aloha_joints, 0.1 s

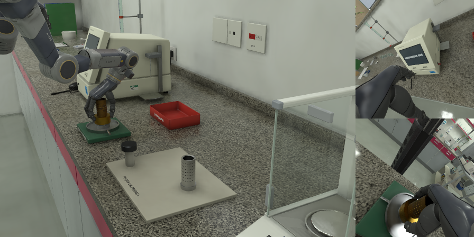R joints 0 37 11 46 11 -115 -150, 444 -196 69, 0 0 -100, -82 57 0, 52, tips 16 14 124, 21 81 125, 4 81 125, -12 75 122, -28 77 109. L joints -54 59 57 112 -44 -98 -30, 493 142 370, 0 0 -100, -100 0 0, 96, tips 15 12 123, 21 -106 124, 4 -106 125, -13 -107 122, -28 -104 102. Torso joints 828. Base. Camera -598 -1092 550, 82 45 -35, 48 -88 -1
[-0.950, 1.026, 0.993, 1.959, -0.768, -1.714, -0.532, 1.00, 0.015, 0.012, 0.123, 0.021, -0.106, 0.124, 0.004, -0.106, 0.125, -0.013, -0.107, 0.122, -0.028, -0.104, 0.102, -0.002, 0.648, 0.191, 0.798, 0.195, -2.008, -2.617, 0.54, 0.016, 0.014, 0.124, 0.021, 0.081, 0.125, 0.004, 0.081, 0.125, -0.012, 0.075, 0.122, -0.028, 0.077, 0.109, 0.828, 0.000, 0.000, 0.000]

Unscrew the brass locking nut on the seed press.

[-0.950, 1.026, 0.993, 1.958, -0.768, -1.714, -0.532, 1.00, 0.015, 0.012, 0.123, 0.021, -0.106, 0.124, 0.004, -0.106, 0.125, -0.013, -0.107, 0.122, -0.028, -0.104, 0.102, -0.005, 0.658, 0.174, 0.782, 0.189, -2.012, -2.646, 0.55, 0.015, 0.012, 0.124, 0.021, 0.082, 0.125, 0.004, 0.082, 0.125, -0.012, 0.077, 0.122, -0.028, 0.079, 0.109, 0.828, 0.000, 0.000, 0.000]
